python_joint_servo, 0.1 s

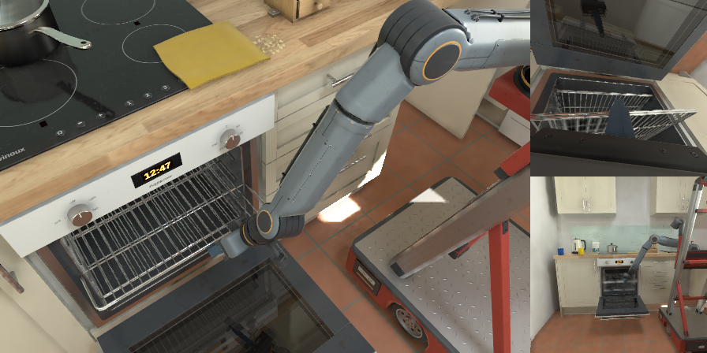R joints -78 68 84 86 -25 -21, 350 721 534, 50 35 -79, -20 94 29, 0. Torso joints 504. Camera -189 947 1515, 52 -37 -77, -59 -81 -1
arm.servo_j([-1.361, 1.193, 1.460, 1.507, -0.434, -0.369])
arm.gripper.move(0.000)
torso.move(0.504)

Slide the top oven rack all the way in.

arm.servo_j([-1.305, 1.230, 1.402, 1.463, -0.471, -0.403])
